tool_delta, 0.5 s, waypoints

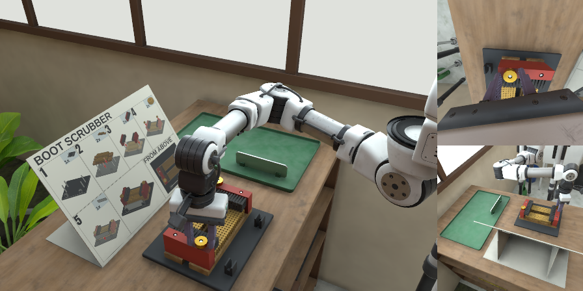R -49 626 574, 0 100 -1, -98 0 20, 36. Base. Camera 729, -1 55 83, 100 2 0

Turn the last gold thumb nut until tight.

R500500500500500510464 B499500500
